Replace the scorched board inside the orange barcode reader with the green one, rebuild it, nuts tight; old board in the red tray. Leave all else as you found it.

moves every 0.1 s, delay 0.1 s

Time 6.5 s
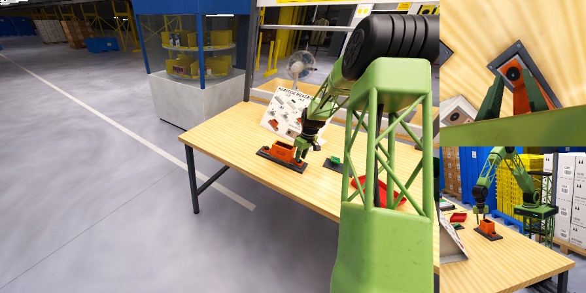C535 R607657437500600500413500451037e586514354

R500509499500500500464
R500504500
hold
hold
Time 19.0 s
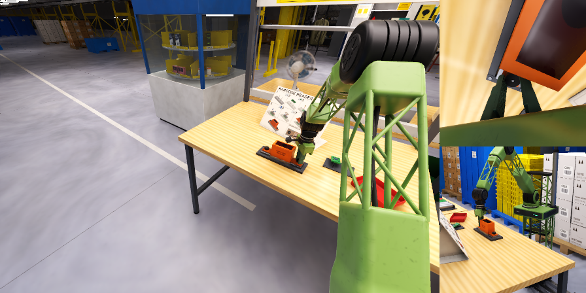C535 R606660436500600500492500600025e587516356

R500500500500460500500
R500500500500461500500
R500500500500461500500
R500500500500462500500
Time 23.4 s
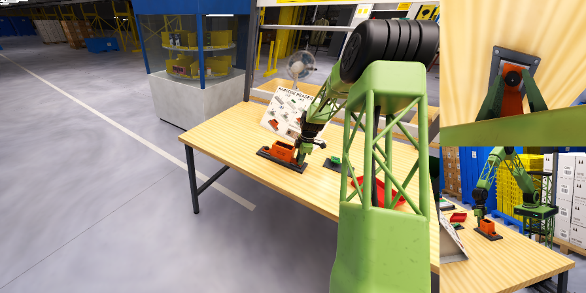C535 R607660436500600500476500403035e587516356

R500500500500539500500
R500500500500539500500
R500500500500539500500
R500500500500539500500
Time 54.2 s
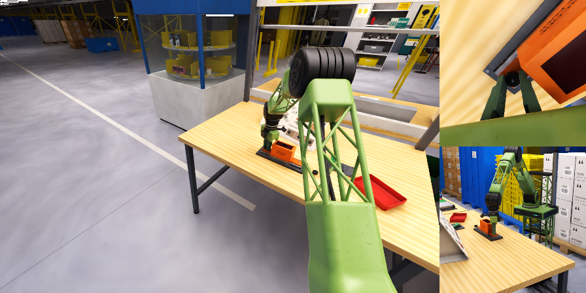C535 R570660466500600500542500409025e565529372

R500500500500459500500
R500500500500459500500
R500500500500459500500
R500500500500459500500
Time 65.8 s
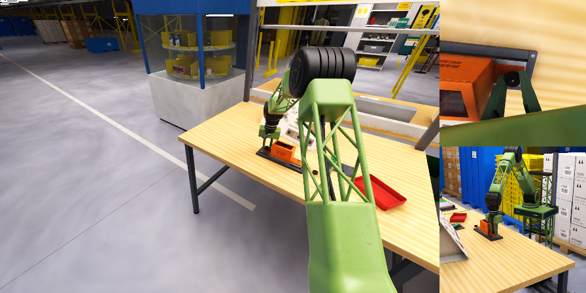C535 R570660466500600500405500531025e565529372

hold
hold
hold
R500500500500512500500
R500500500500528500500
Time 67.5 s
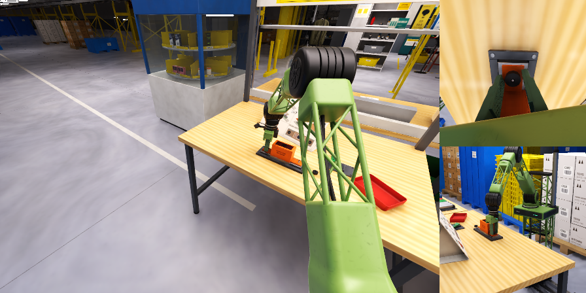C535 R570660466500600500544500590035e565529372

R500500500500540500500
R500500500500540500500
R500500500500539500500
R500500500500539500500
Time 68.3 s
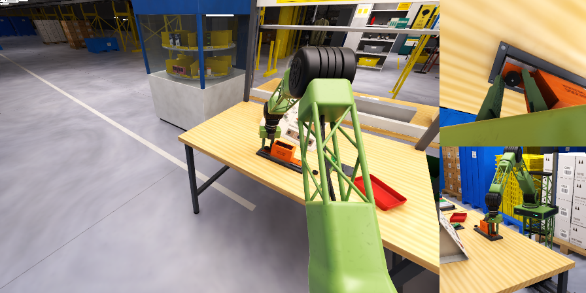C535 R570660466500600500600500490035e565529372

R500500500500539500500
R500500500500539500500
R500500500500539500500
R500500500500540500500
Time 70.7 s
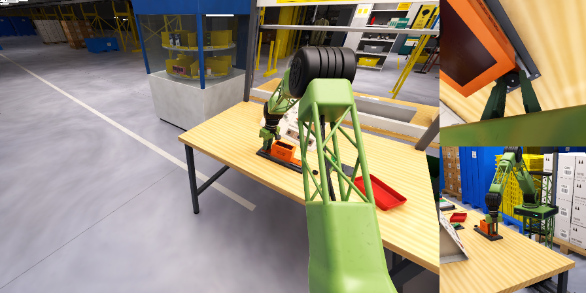C535 R570660466500600500419500442025e565529372

R500500500500461500500
R500500500500460500500
R500500500500460500500
R499500500500461500500
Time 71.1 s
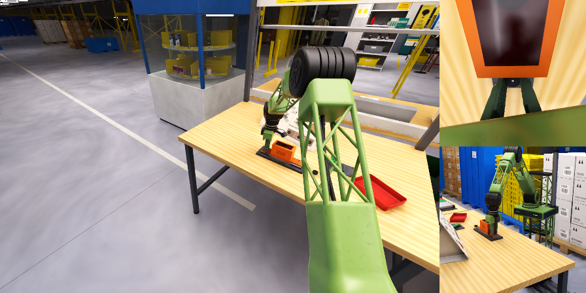C535 R570660466500600500465500406025e565529372

R499500500500461500500
R500500500500460500500
R500500500500460500500
R500500500500461500500
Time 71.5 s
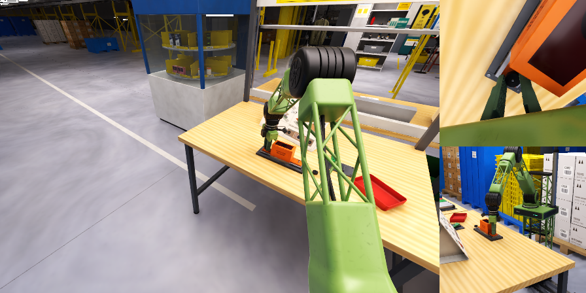C535 R570660466500600500525500403025e565529372

R499500500500461500500
R500500500500460500500
R500500499500460500500
R500500499500461500500
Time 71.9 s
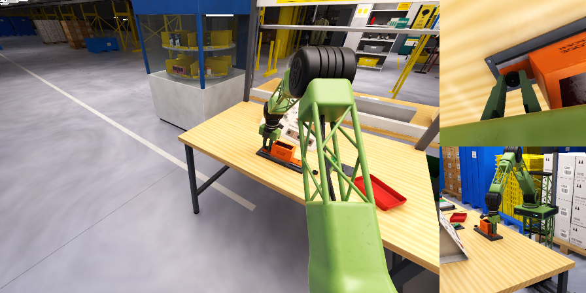C535 R570660466500600500576500434025e565529372

R500500500500461500500
R500500500500460500500
R500500500500460500500
R500500500500461500500
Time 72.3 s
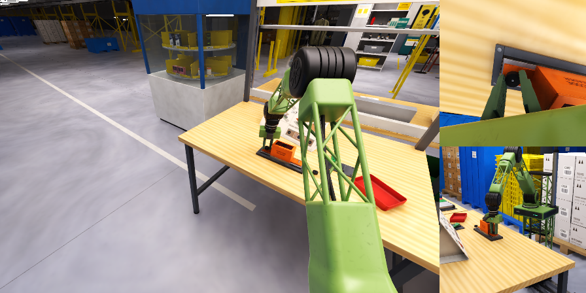C535 R570660466500600500599500489025e565529372

R500500500500461499500
R500500500500461499500
R500500500500460500500
R501500500500460500500
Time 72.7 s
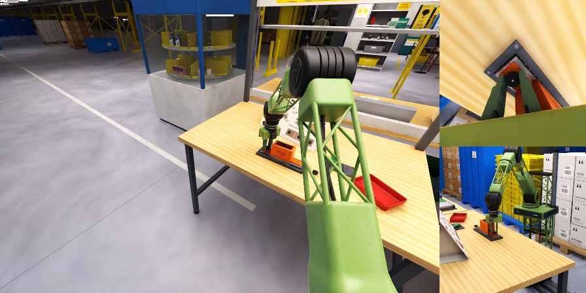C535 R570660466500600500588500547025e565529372

R501500500500461499500
R500500500500461499500
R500500500500460500500
R501500500500460500500
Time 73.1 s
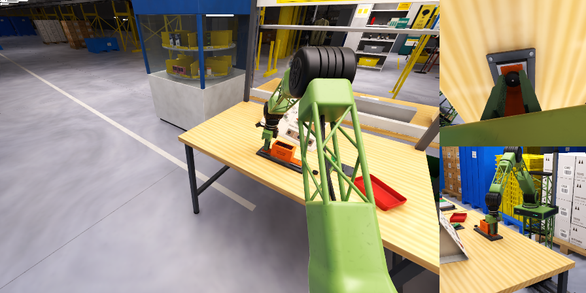C535 R570660466500600500546500589025e565529372

R501500500500461500500
R500500500500461500500
R500500500500460500500
R501500500500460500500
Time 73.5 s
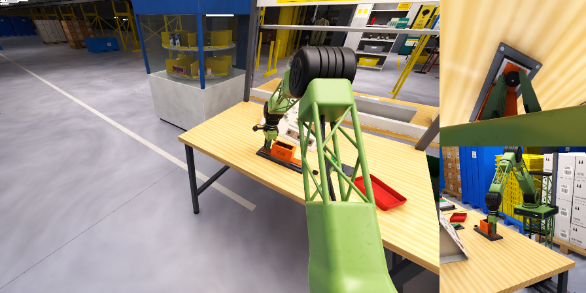C535 R570660466500600500487500599025e565529372

R501500500500461500500
R501500500500461500500
R500500500500460500500
R500500501500460500500
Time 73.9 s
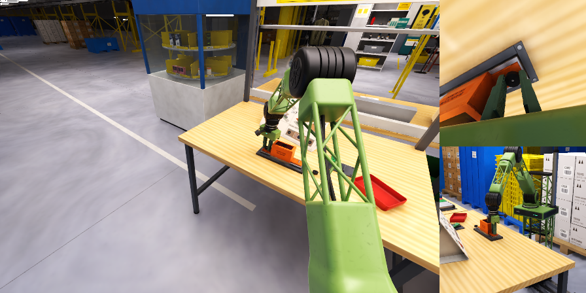C535 R570660466500600500433500574025e565529372

R500500501500463500500
R500500500500476500500
hold
hold
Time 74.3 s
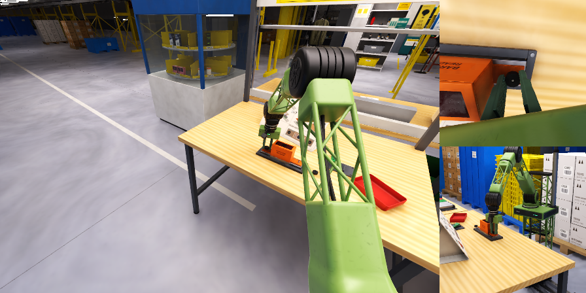C535 R570660466500600500405500532025e565529372

hold
R500500500500500500510
hold
hold
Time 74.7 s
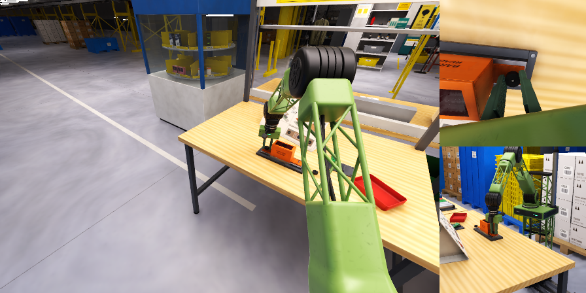C535 R570660466500600500405500531027e565529372

hold
R500500500500508500500
R500500500500523500500
R500500500500535500500
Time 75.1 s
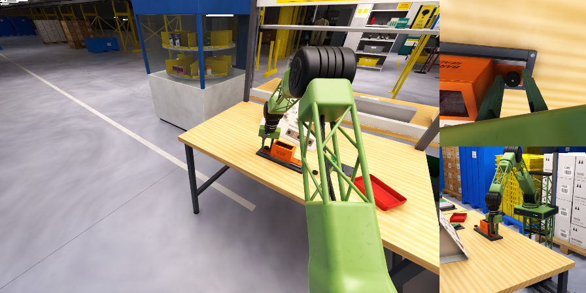C535 R570660466500600500407500536035e565529372

R500500500500539500500
R500500500500539500500
R500500500500539500500
R500500500500539500500
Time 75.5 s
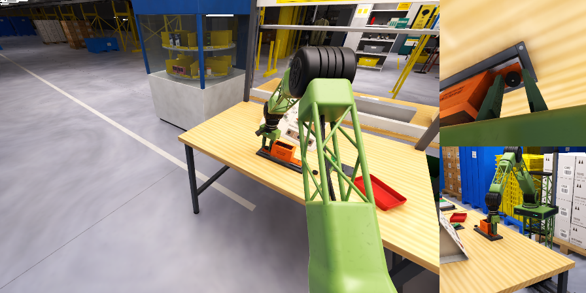C535 R570660466500600500440500580035e565529372

R500500500500540500500
R500500500500540500500
R500500500500539500500
R500500500500539500500
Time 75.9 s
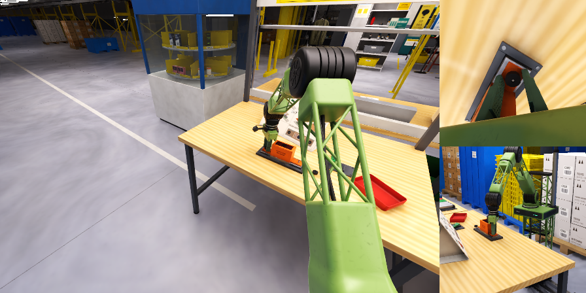C535 R570660466500600500496500600035e565529372

R500500500500539500500
R500500500500539500500
R500500500500540500500
R500500500500540500500
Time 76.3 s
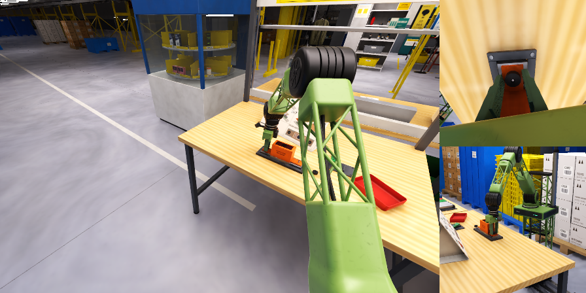C535 R570660466500600500553500585035e565529372

R500500500500539500500
R500500500500539500500
R500500500500540500500
R500500500500540500500
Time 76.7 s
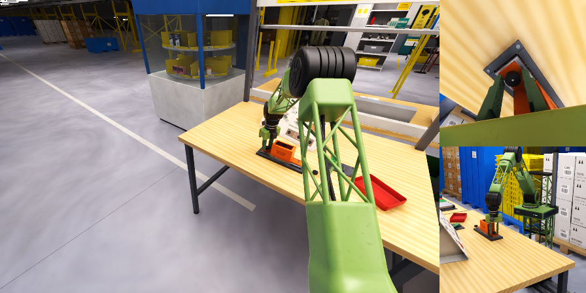C535 R570660466500600500592500539035e565529372

R500500500500539500500
R500500500500539500500
R500500500500539500500
R500500500500539500500
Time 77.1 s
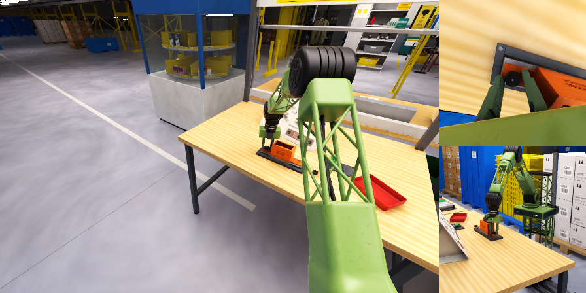C535 R570660466500600500598500480035e565529372

R500500500500540500500
R500500500500540500500
R500500500500539500500
R500500500500539500500
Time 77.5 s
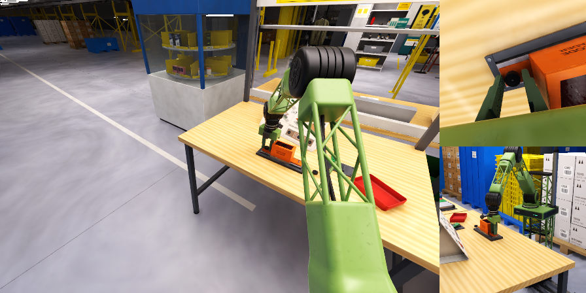C535 R570660466500600500569500427035e565529372

R500500500500539500500
R500500500500539500500
R500500500500540500500
R500500501501540500500
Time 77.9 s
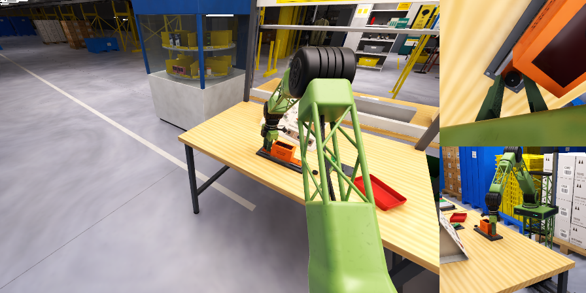C535 R570660466500600500516500401035e565529372

R500500501501539500500
R500499500500539500500
R500500499500539500500
R500500500500539500500
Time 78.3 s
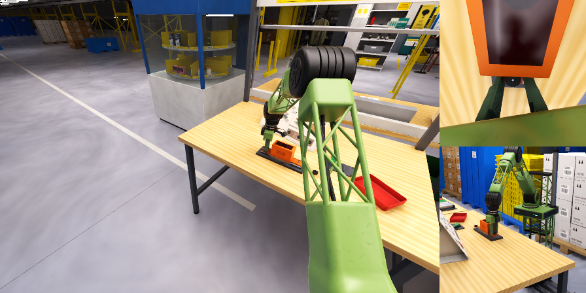C535 R570660466500600500457500410035e565529372

R500500500500540500500
R500500500500537500465
R500500500500522500500
R500500500500507500500
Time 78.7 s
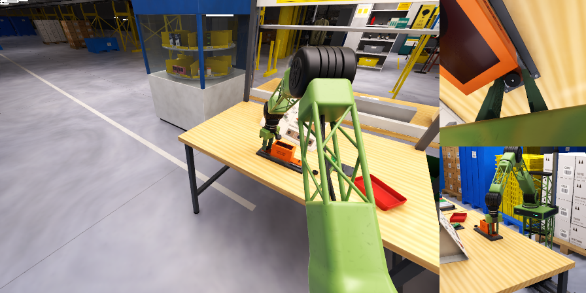C535 R570660466500600500414500449033e565529372

hold
hold
hold
R500500500500497500500
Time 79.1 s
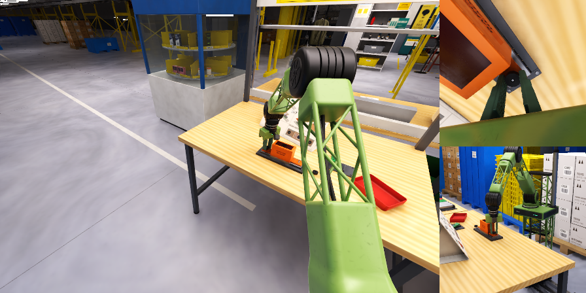C535 R570660466500600500411500455025e565529372

R500500500500484500500
R500500500500469500500
R500500500500462500500
R500500500500460500500
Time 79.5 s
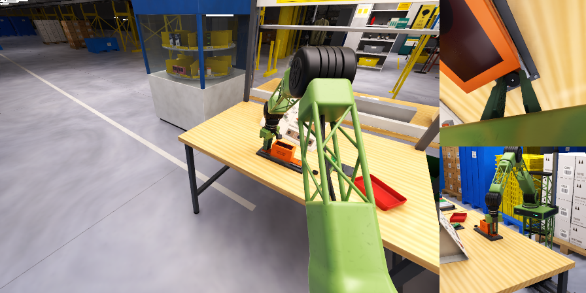C535 R570660466500600500425500434025e565529372

R500500500500460500500
R500500500500461500500
R500500500500461500500
R500500500500460500500
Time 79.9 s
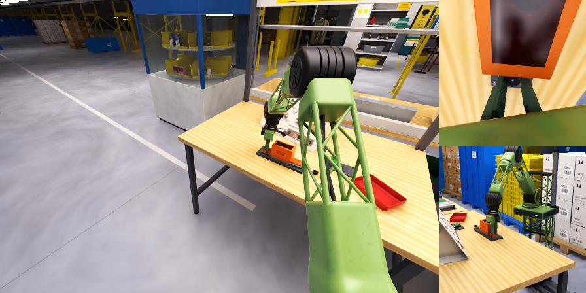C535 R570660466500600500475500403025e565529372

R500500500500460500500
R500500500500461500500
R500500500500461500500
R500500500500461500500
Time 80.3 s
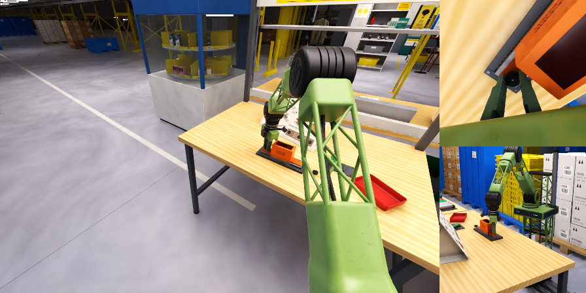C535 R570660466500600500535500406025e565529372

R500500500500460500500
R500500500500460500500
R500500500500461500500
R500500500500461500500
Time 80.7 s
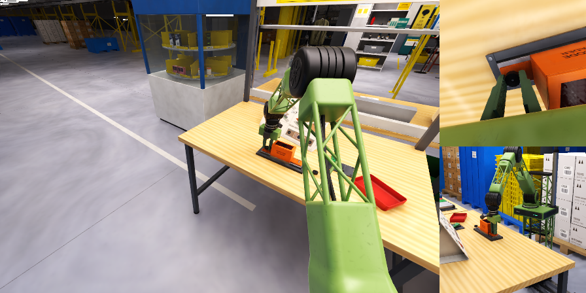C535 R570659466500600500582500443025e565529372

R500500500500460500500
R500500500500460500500
R500500500500461500500
R500500500500461500500
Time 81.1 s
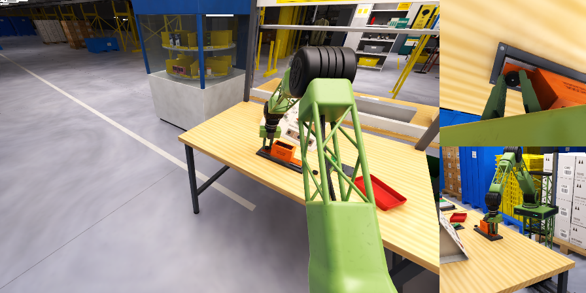C535 R570659466500600500600500500025e565529372

R500500500500460500500
R500500500500460500500
R500500500500461500500
R500500500500461500500
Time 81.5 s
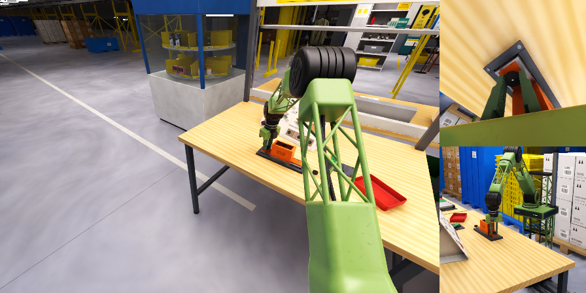C535 R570659466500600500582500557025e565529372

R500500500500460500500
R500500500500460500500
R500500500500461500500
R500500500500461500500
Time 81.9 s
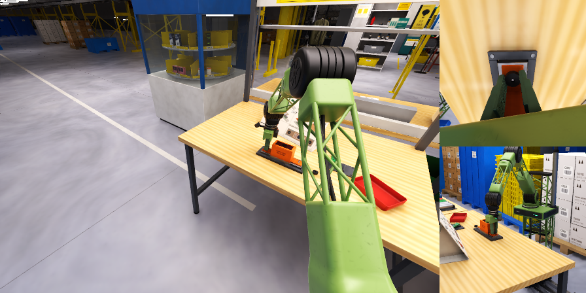C535 R570659466500600500536500593025e565529372

R500500500500460500500
R500500500500460500500
R500500500500461500500
R500500500500461500500
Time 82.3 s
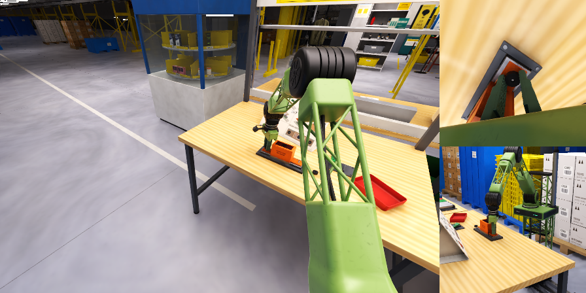C535 R570659466500600500476500597025e565529372

R500500500500461500500
R500500500500460500500
R500500500500460500500
R500500500500461500500
